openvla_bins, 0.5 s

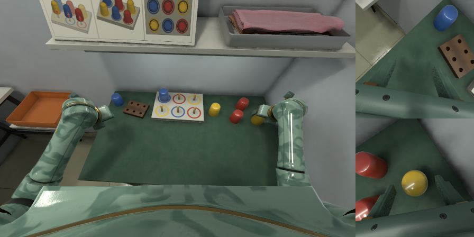R 428 -13 647, 20 7 98, 92 32 -22, 76. L -331 4 570, -24 9 97, 87 -42 25, 70. Base. Head 0 58. Camera 605, 0 -53 -85

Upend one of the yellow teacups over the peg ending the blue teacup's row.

133 130 152 128 128 128 176 128 128 128 128 128 128 163 128 128 128 128 128
